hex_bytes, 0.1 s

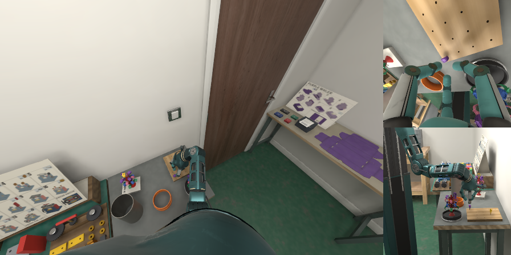R -89 786 361, -25 96 -14, 85 15 -50, 27, tips 0 -21 153, 19 11 152, -19 11 153. Base. Head 20 47. Camera 880, 0 73 68, 100 0 0

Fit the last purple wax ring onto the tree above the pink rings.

8017ED83B7D48007E4D19800800800800800800800800800800800800800800
